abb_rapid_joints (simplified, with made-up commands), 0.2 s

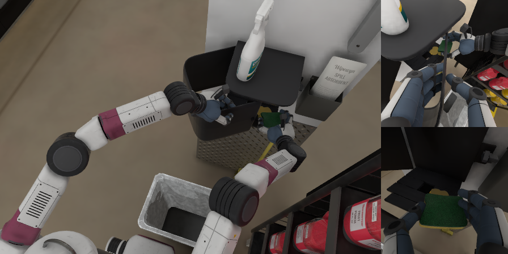R joints 115 3 -32 67 113 -48 -30, 794 -367 1190, 82 28 -49, 40 -91 15, 65, tips 0 -48 145, 23 35 147, 0 35 147, -23 42 147. L joints 118 -9 64 44 -43 -46 79, 679 -194 1342, 41 -58 -71, -82 -57 0, 1, tips 0 12 144, 23 -6 146, 0 -6 146, -23 -6 146. Torso joints 357. Camera 197 -211 2177, 42 13 -90, 31 -95 1
T_ROB_R: MoveAbsJ [114.8,2.9,-32.3,67.0,113.0,-47.7,-30.2], v10, fine, tool0;
T_ROB_R: g_MoveTo 65.4;
T_ROB_R: Set_thumb [0.0,-47.7,144.8];
T_ROB_R: Set_index [23.0,35.0,146.5];
T_ROB_R: Set_middle [0.0,35.4,146.5];
T_ROB_R: Set_ring [-23.0,41.6,147.0];
T_ROB_L: MoveAbsJ [117.7,-9.3,64.3,44.3,-42.7,-46.1,79.4], v10, fine, tool0;
T_ROB_L: g_MoveTo 0.5;
T_ROB_L: Set_thumb [0.0,12.0,144.4];
T_ROB_L: Set_index [23.0,-6.2,146.0];
T_ROB_L: Set_middle [0.0,-6.2,146.0];
T_ROB_L: Set_ring [-23.0,-6.2,146.0];
Set_torso [357.0];

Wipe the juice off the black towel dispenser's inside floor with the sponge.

T_ROB_R: MoveAbsJ [109.5,4.8,-32.0,54.9,107.6,-48.8,-23.7], v300, fine, tool0;
T_ROB_R: g_MoveTo 62.8;
T_ROB_R: Set_thumb [0.0,-44.8,145.3];
T_ROB_R: Set_index [23.0,35.3,146.6];
T_ROB_R: Set_middle [0.0,35.0,146.5];
T_ROB_R: Set_ring [-23.0,35.5,146.9];
T_ROB_L: MoveAbsJ [117.7,-9.3,64.4,44.6,-42.7,-46.0,79.5], v10, fine, tool0;
T_ROB_L: g_MoveTo 0.0;
T_ROB_L: Set_thumb [0.0,3.0,140.8];
T_ROB_L: Set_index [23.0,-0.4,143.4];
T_ROB_L: Set_middle [0.0,-0.4,143.4];
T_ROB_L: Set_ring [-23.0,-0.4,143.4];
